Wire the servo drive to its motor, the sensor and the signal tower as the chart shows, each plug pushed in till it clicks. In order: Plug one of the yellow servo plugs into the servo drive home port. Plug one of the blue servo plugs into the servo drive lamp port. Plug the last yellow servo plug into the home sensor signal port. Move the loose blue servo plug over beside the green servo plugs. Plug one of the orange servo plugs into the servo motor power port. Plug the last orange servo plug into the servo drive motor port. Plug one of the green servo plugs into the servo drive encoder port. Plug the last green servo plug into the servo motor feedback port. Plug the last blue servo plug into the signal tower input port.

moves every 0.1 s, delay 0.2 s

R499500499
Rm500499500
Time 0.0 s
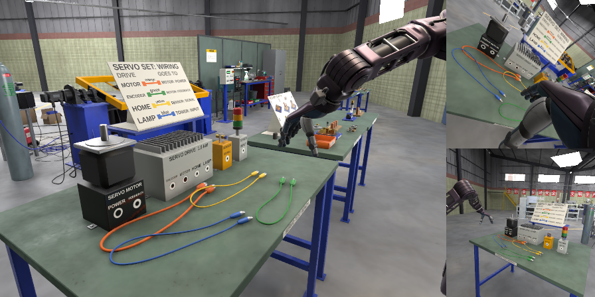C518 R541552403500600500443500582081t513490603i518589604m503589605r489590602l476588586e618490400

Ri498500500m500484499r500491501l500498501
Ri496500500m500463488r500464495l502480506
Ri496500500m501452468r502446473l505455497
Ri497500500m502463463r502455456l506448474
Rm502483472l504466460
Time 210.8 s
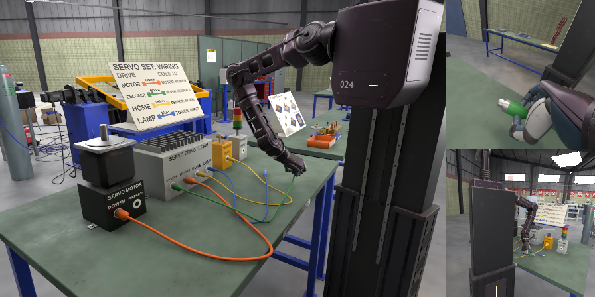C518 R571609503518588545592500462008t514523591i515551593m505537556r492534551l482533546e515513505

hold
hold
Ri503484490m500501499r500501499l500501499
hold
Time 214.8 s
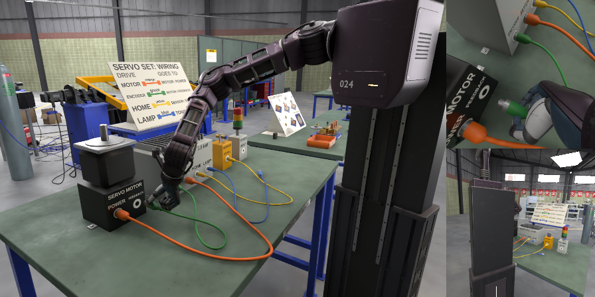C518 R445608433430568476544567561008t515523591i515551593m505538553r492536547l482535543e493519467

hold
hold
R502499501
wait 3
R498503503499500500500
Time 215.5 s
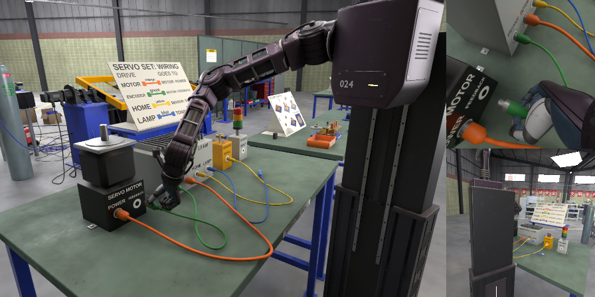C518 R445608433430568476544567561008t515523591i515551593m505538553r492536547l482535543e493518467

R493506506498499499500
R488509510498498498500
R485509511498498497500
R488507510
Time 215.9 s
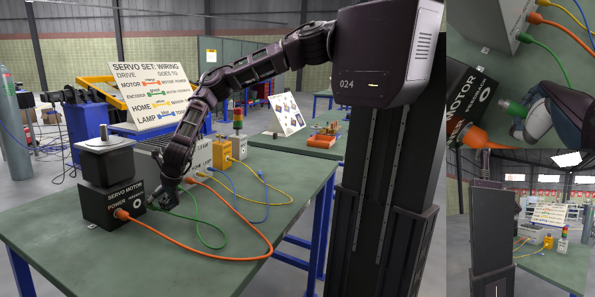C518 R442610435432568474544567560008t515523591i515551593m505538553r492536547l482535543e494520467

R492503507
R497500503500499500500
R499499501
hold
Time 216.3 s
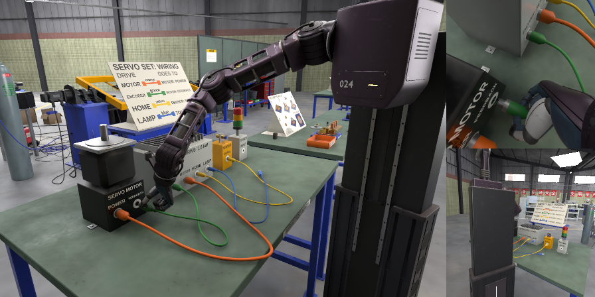C518 R439612438433569472545567560008t515523591i515551593m505538553r492536547l482535543e494521466

hold
hold
R500499500501501501500
R498498500
R496498502501501501500
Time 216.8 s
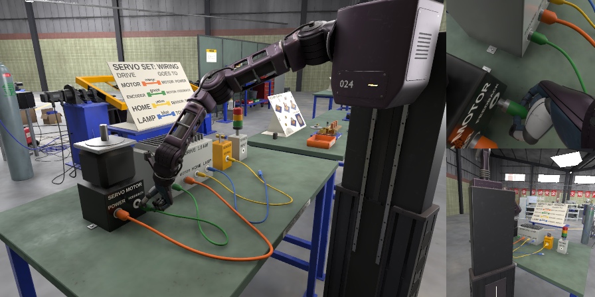C518 R438612439434569472544567560008t515523591i515551593m505538553r492536547l482535543e494521466

R495498503
R496499504
R497499503
hold
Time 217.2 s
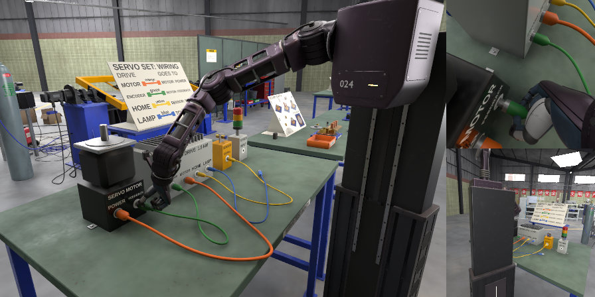C518 R436612440433569473544566560008t515523591i515551593m505538553r492536547l482535543e494521465

R499499501
hold
hold
hold
R498499501500501501500t502521488i505477484
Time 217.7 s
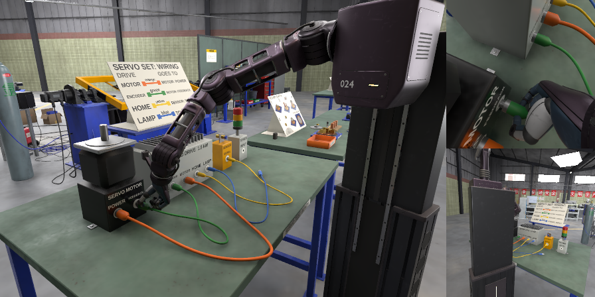C518 R436612440433569473544566560008t514523591i515551593m505538553r492536547l482535543e494522465

R495499502500502501500t503522487i506476482
R494498502500503500500t503523487
R493498502
R493498503500502500500
R492498504500502501500
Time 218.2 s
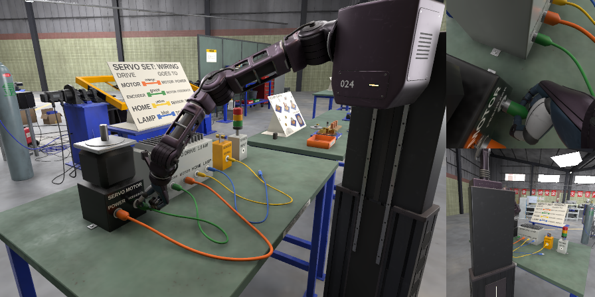C518 R435612440432569475545567559008t514524591i515551593m505538553r492536547l482535543e494522464

R491498505
R490498506
R491498506501501501500
hold
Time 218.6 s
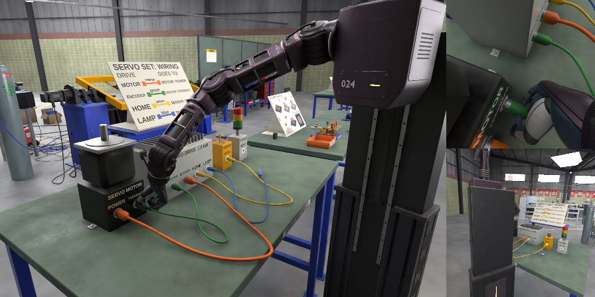C518 R434611441431569476547567558008t513525591i515552593m505538553r492536547l482535543e494523463

hold
hold
R497499502500498500500
R500499501500497500500
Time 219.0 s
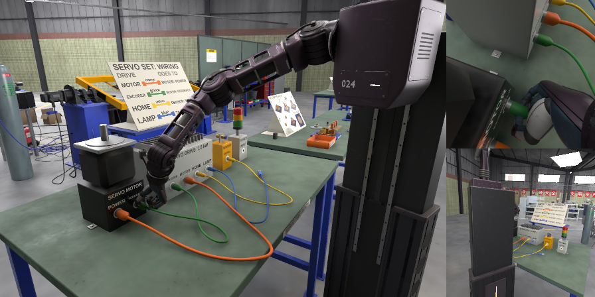C518 R433611441431569477547567558007t512525590i515552593m505538553r492536547l482535543e494523463

R502500500500496500500
R504500500500496500500
R504500500
hold
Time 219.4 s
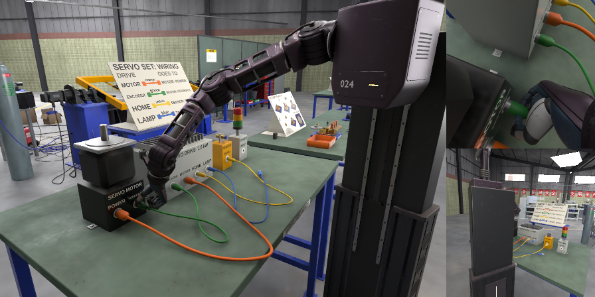C518 R434612441432569474545567559008t513524591i515552593m505538553r492536547l482535543e494522464

R501499501
R499499502t503522488i505476483
Rt502515491i504482488m500500502r500499501l500500501
Rt501502497i501498496m500499506r500498505l500500503
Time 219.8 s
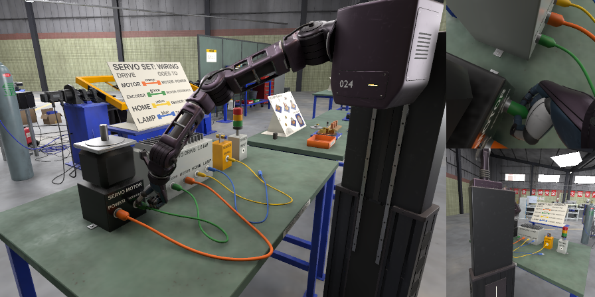C518 R434612441433569473544567560008t513524591i515552593m505538553r492536547l482535543e494522465

Rt501493500i499510498r500498507l501498505
Rt500492501i498511498m500500505r500499507l500499503
Rt500490502i498511499m500500505l500499503
Rt500495500i499505500
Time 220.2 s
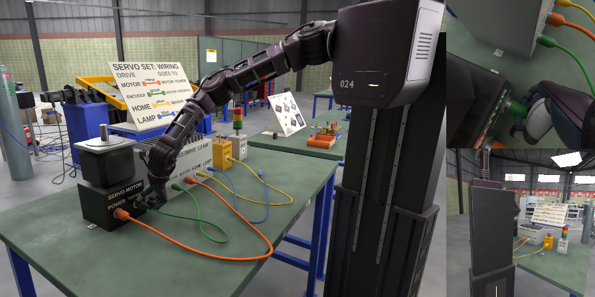C518 R433612441433569473544567560012t514522590i515556591m505536558r492534552l482534546e494522465

Rt500499499i500501500m500500502
Ri500499500m500500502l501499502
R500500499
Ri500499500m500500502l500500501
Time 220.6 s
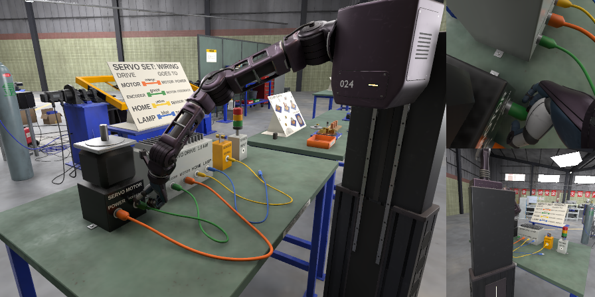C518 R434612442433569473544567560023t514515591i513564591m505537561r492534555l482534548e494522465

hold
hold
R502494498
R505486496e496487507
R510478493
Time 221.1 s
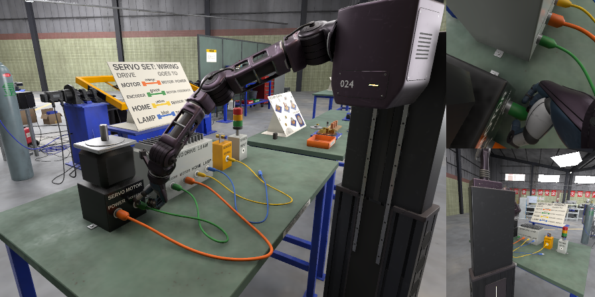C518 R433612442432569473544567560021t514516590i514563591m505536562r492534555l482533550e494522465

R516475490m500500499
R520477488
R519483488
R513491491
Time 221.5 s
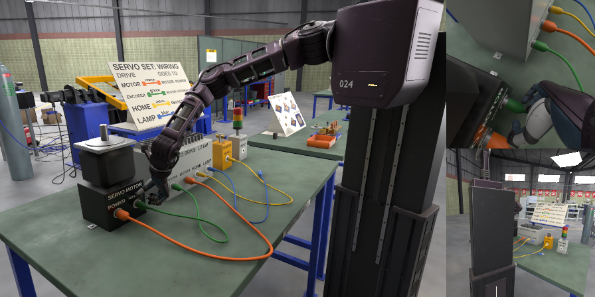C518 R437604439432569473544567560021t514516590i514563591m505537563r492534555l482533550e493515470

hold
R502499499
hold
hold
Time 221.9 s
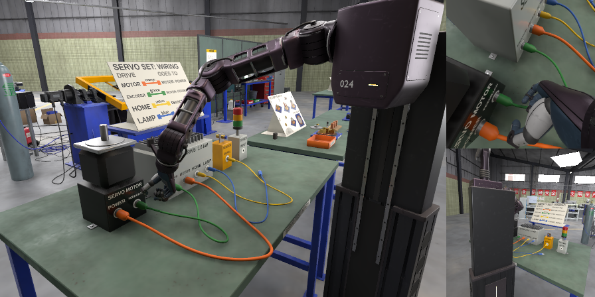C518 R441601436432569473544567560021t514516590i514563591m505536562r492534555l482533550e493513471

hold
R515498506499505499500t500501500i500499500
R530497515498510497500i500499500
R547496524496516495500t500503499i500497499m500500499
R556496530494519494500t500501500i500500501m499500500
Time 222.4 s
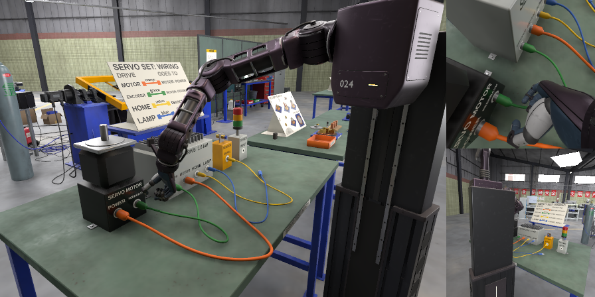C518 R445600437432569475547567558021t514516590i514562591m505536562r492534555l482533550e494512475

R561496534493520494500t500504499i500496499m500500499
R560496537494518495500t500500501i500500501m500500501
R557497540495513495500t500503500i500496499m501500500
R554497544496508495500t500499501i500500501m500500501
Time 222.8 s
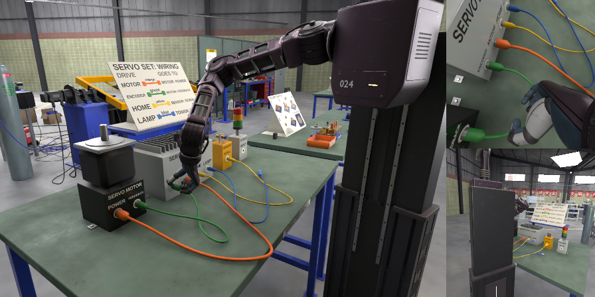C518 R463599447432572485562567542018t514518590i514561591m505536562r492534555l482533550e499509487

R551498548497503495500
R548499551499499495500
R546500552501498494500i500501500
R545501551503498493500
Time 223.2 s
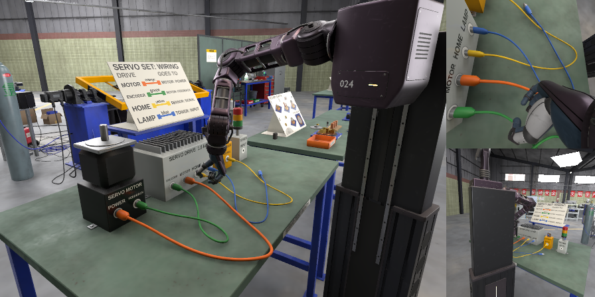C518 R484598464435575489570565530016t514519591i514559592m505536563r492534555l482533550e509503502

R544502548506502492500
R544504546509506490500t500501500
R544507542513512487500
R543509538516516485500
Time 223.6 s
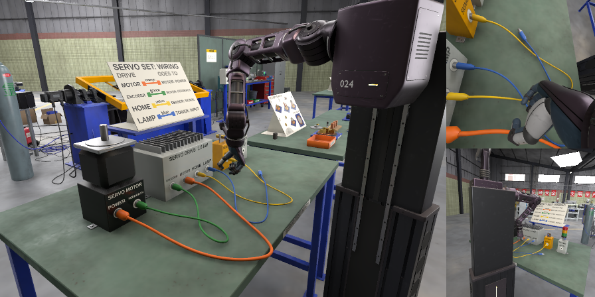C518 R502599484442581491575558532017t514518591i514560592m505536563r492534555l482533550e518494511

R542510535518518483500
R542511534519519482500
R541512534519519481500
R540512533518518480500
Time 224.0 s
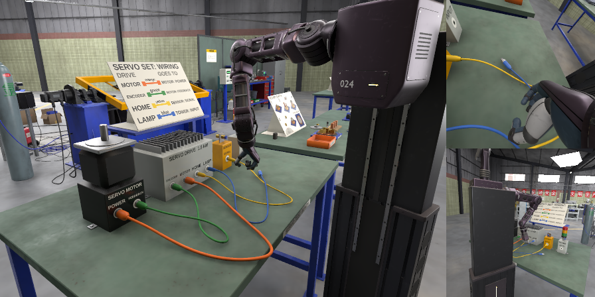C518 R522603502462590520591533524016t514519591i514560592m505536563r492534555l482533550e518497511

R535510529515515482500e489522487
R528508523512512485500e492520489
R515504513
R507502505503503496500
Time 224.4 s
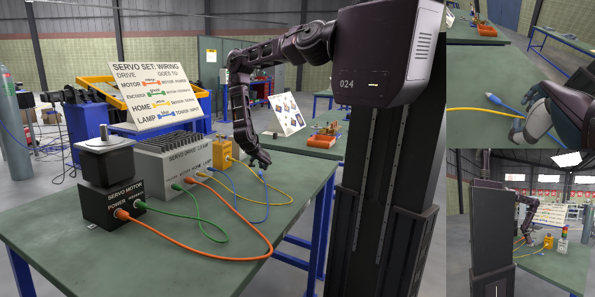C518 R538607515492589545600506507016t514519591i514560592m505536563r492534555l482533550e514505506

hold
hold
hold
hold
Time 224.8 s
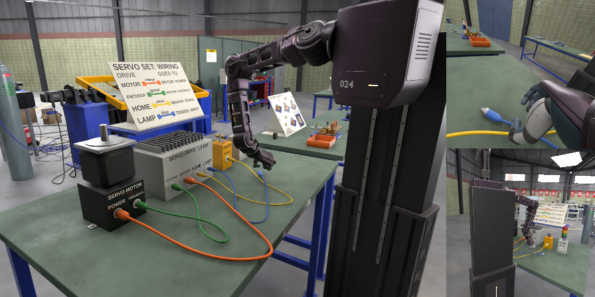C518 R541608518499587549600500503016t514519591i514560592m505536563r492534555l482533550e514507506

hold
R500499498
hold
R499499498
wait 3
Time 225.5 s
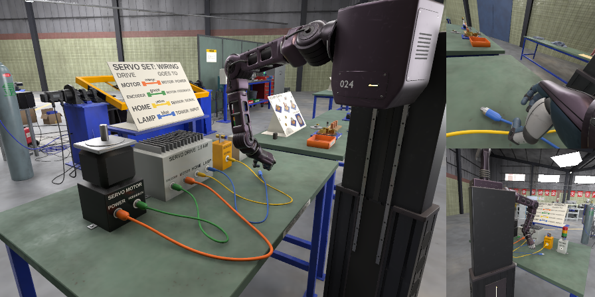C518 R540608518499587549600500503016t514519591i514560592m505536563r492534555l482533550e514507506

R501503506500501500500
R500508514500502500500i500499500
R500512523500503500500t500503499i500496499m500500499
R499515527500503500500t501500500i500499500
R500518525500503500500t500503499i500497499
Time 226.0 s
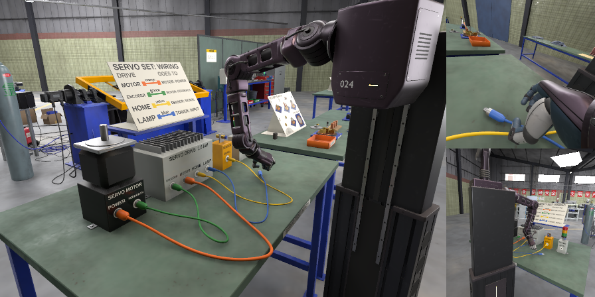C518 R540610522500587549600500500015t514520591i514559591m505536563r492534555l482533550e514508505

R499519521500503501500t501500500i500501500
R500518512m500500501
R500517506t500499500
R500514501
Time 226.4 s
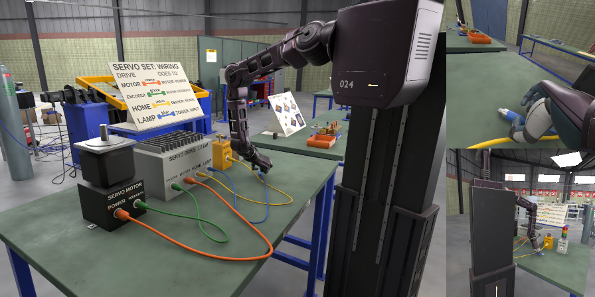C518 R540617531501587548600500497013t514521590i514558591m505536562r492534555l482533550e514513504

R500510499
R500505498
R501502499
hold
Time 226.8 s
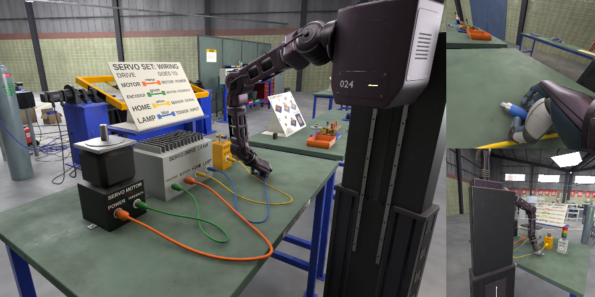C518 R540622532501587548600500497014t514520590i514558591m505536562r492534555l482533550e514519501

hold
R500499499500500499500t500500501
hold
Rt499500501
hold
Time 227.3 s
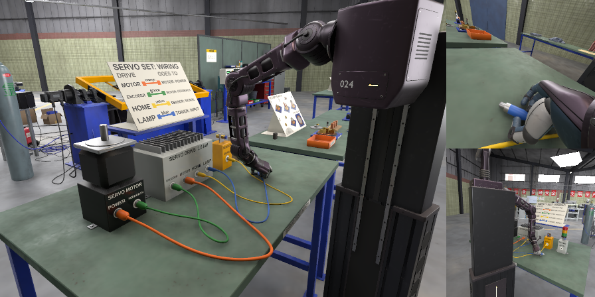C518 R540622532502588548600500497015t514520591i514558591m505536563r492534555l482533550e514520501

hold
Rt500506499i500496500
hold
Ri500495500
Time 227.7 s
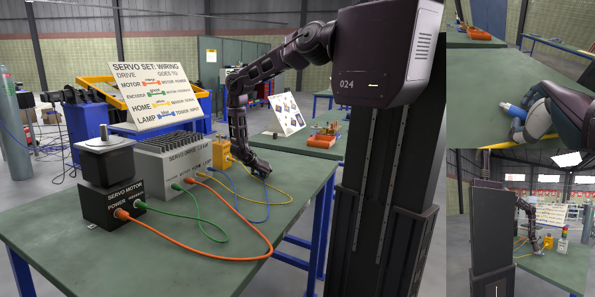C518 R540622532502588548600500497015t514520591i514558591m505536563r492534555l482533550e514520501

Rt500498499i501495500
hold
Ri501495501
Ri500495500
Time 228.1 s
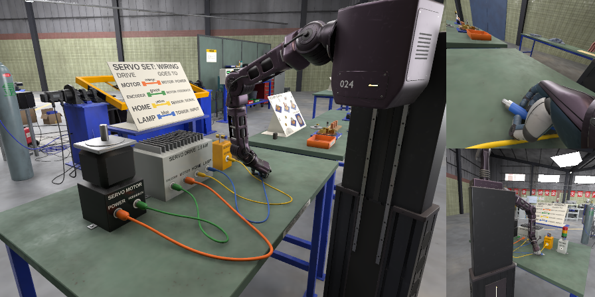C518 R540622532502588548600500497009t514522590i515552591m505537563r492534555l482533550e514520501

Ri500495500
Ri500495500
Ri500499499
Rt501505499i501495497m500500499
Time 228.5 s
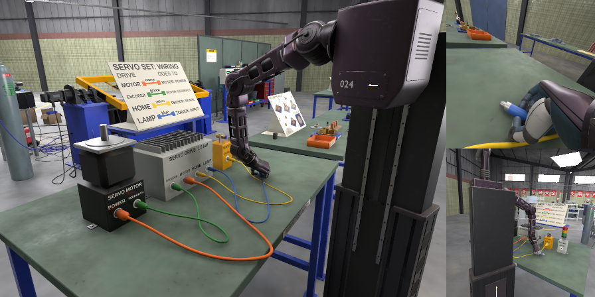C518 R540622532502588548600500497009t514521590i515548592m505536563r492534555l482533550e514520501

Rt501510497i502492494m500500497r500500497l500500498
Rt501512496i502490494l501500498
Rt501511496i502489494m500500497
R501496498m500500497r500500498l501501498
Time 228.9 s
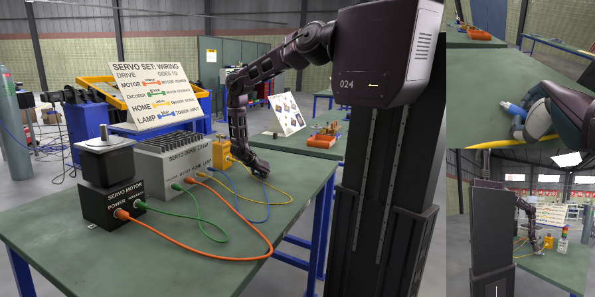C518 R540622532502588548600500497005t515524590i516547591m505537561r492534554l482533549e514520501

R501490498t501510495i501487493r500500498l500500498
R500482499t501511495m500500497r500500498
R500475499r500500498l500500498
R500474499
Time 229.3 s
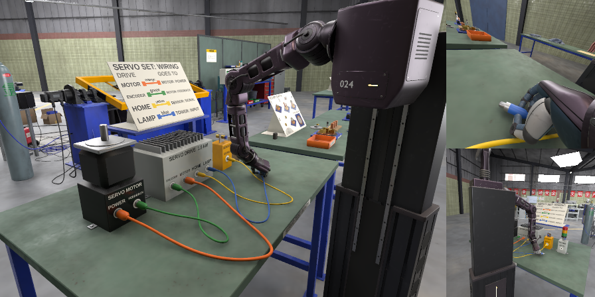C518 R540620531502588548600500497004t515525590i516548593m505537558r492534551l482534546e514518502

R501477499i502486492m500500498r500500498l500501498
R500484499
R500492499
R500497499m500501498r499501499l500501499
